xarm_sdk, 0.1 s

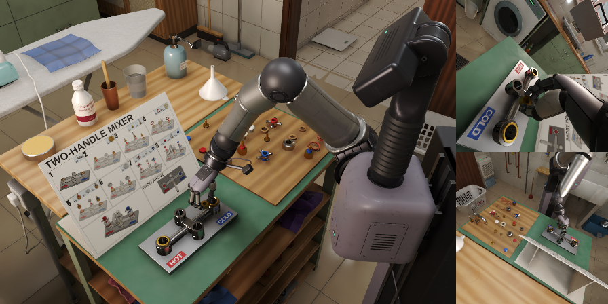R 442 -154 102, -1 -1 -100, 73 69 -1, 16, tips 13 24 104, 20 53 105, 5 53 105, -9 35 47. Base. Camera 302 625 1000, 7 -74 -67, -100 -9 -1
arm.set_servo_cartesian([442.5, -154.2, 101.6, -179.2, -0.1, 133.3])
arm.set_gripper_position(170)
arm.move_thumb(13.1, 24.2, 104.2)
arm.move_index(19.9, 52.8, 105.0)
arm.move_middle(5.4, 53.0, 105.1)
arm.move_ring(-8.6, 35.2, 47.4)
base.move(0.0, 0.0, 0.0)

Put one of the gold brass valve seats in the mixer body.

arm.set_servo_cartesian([491.9, -103.3, 101.0, -180.0, -0.2, 133.8])
arm.set_gripper_position(16)
arm.move_thumb(14.0, 34.9, 101.4)
arm.move_index(19.0, 47.4, 103.3)
arm.move_middle(5.2, 47.6, 103.2)
base.move(-0.2, -0.1, 0.0)
